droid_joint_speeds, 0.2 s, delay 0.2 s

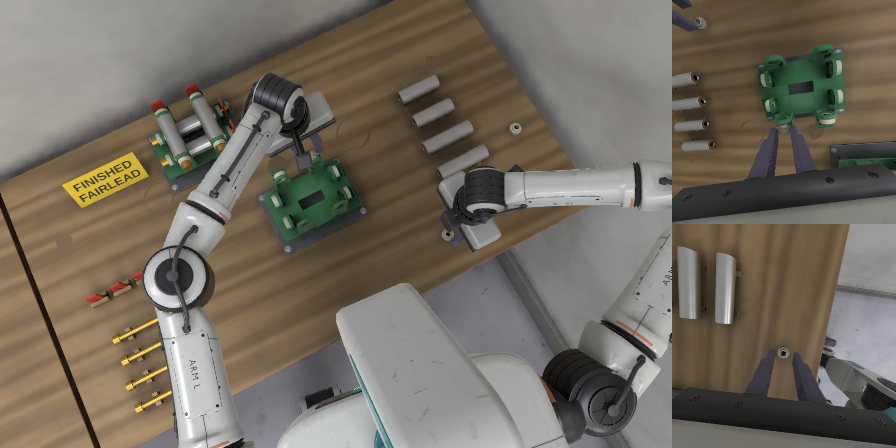R joints 111 55 -125 126 -90 69 -31, 357 -235 43, 0 0 -100, -99 -15 0, 32. L joints 92 1 -94 48 99 -81 -124, 585 -19 100, 3 -15 -99, -15 98 -15, 23. Torso joints 376. Base. Camera 187 57 1128, 23 -7 -97, -32 -95 -1

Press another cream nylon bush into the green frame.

[-0.13, -0.06, -0.04, -0.04, -0.12, -0.07, 0.06, 0.75, -0.01, 0.06, 0.02, 0.14, 0.01, -0.02, 0.04, 1.00, 0.000, 0.000, 0.000, 0.00]
